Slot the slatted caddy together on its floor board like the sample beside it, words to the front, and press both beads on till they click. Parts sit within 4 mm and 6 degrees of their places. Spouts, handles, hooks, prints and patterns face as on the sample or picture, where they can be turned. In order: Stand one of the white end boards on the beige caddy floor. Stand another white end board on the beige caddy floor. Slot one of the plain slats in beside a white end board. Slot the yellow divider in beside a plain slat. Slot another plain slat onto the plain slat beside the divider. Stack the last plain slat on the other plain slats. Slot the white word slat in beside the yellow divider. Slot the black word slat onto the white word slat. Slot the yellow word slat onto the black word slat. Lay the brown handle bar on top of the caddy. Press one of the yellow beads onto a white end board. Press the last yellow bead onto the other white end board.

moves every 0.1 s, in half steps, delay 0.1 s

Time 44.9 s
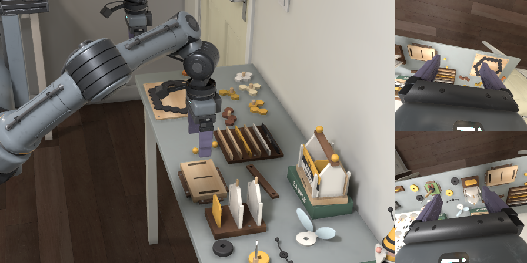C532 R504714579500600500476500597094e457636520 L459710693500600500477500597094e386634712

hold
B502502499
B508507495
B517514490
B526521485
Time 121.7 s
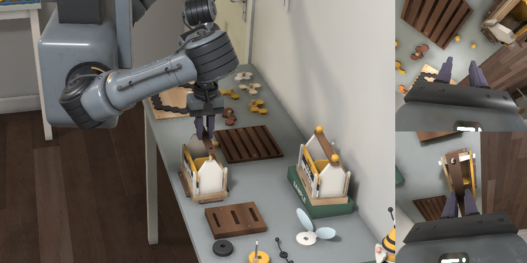C532 R509750642500600500403500476019e510653573 L511750691500600500428500431040e501656761

hold
R498510499502500501500
R498520499
R498522499
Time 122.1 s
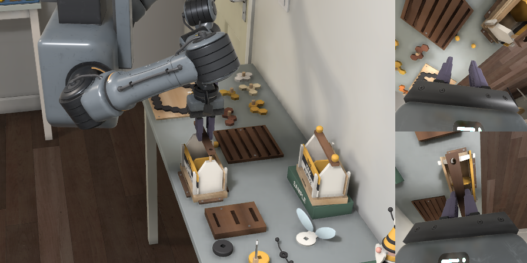C532 R509752642500600500403500476019e511655572 L511750691500600500428500431040e501656761

R500520500
R500520500
R500520500
R500518500
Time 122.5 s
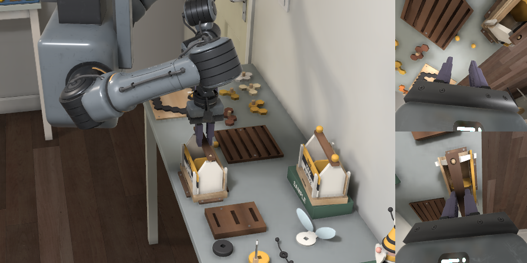C532 R509756642500600500403500476019e512658573 L511750691500600500428500431040e501656761

R500514500
R500508500
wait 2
R500500500
hold
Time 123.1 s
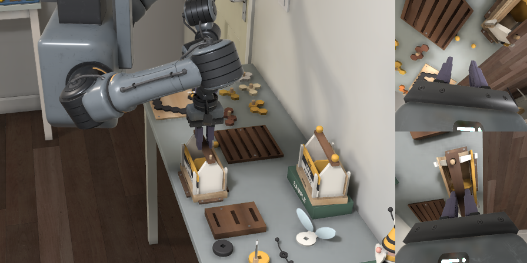C532 R509758642500600500403500476019e513659574 L511750691500600500428500431040e501656761

hold
hold
R500500500500500500519
hold
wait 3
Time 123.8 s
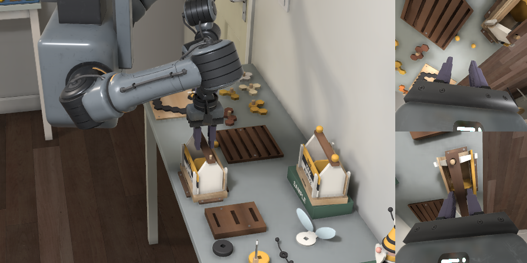C532 R509758642500600500403500476036e513659574 L511750691500600500428500431040e501656761

hold
R500494500 L498502499
R501480498 L494510491
R507464490 L487518480
R525450474 L480526470
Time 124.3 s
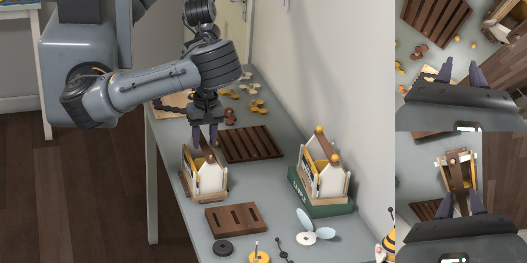C532 R509755641500600500403500476038e511656572 L510751690500600500428500431040e503657758

R543452453 L475532466
R564474433 L477534467
R577496418e474504432 L481536473
R584506413e476508439 L487540480
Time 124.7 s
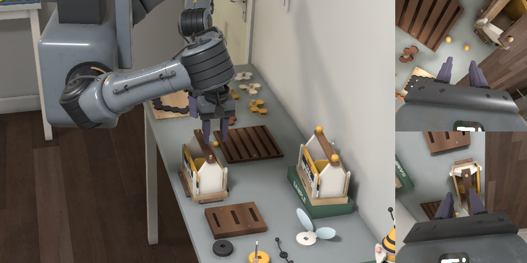C532 R520747630500600500403500476038e506655558 L505758683500600500428500431040e509660750

R585506411e479510449 L492550487
R585506411e483512457 L495562494
R581508413498500499540e487512468 L497566498
R571508423498500499540e491510478 L498558499
